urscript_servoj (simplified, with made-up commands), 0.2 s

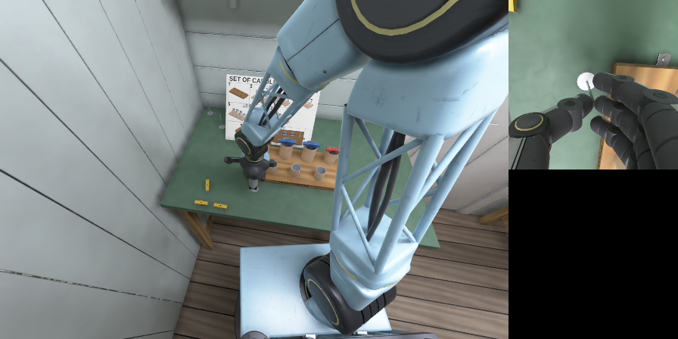R joints -26 12 2 141 -15 21 50, 455 176 62, 16 -2 -99, 97 -16 16, 0, tips 0 -12 176, 30 8 178, 0 11 179, -30 8 178. Torso joints 451. Base. Camera 13 200 746, 58 -3 -82, -5 -100 0
servoj([-0.4465, 0.2058, 0.0301, 2.4554, -0.2652, 0.3596, 0.8794])
rq_move(254)
set_thumb([0.000, -0.012, 0.176])
set_index([0.030, 0.008, 0.178])
set_middle([0.000, 0.011, 0.179])
set_ring([-0.030, 0.008, 0.178])
set_torso([0.451])
set_base([0.000, 0.000, 0.0000])

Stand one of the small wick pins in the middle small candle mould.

rq_move(255)
set_thumb([0.000, -0.009, 0.174])
set_index([0.030, 0.008, 0.176])
set_middle([0.000, 0.007, 0.176])
set_ring([-0.030, 0.007, 0.178])
set_base([0.000, 0.000, -0.0002])
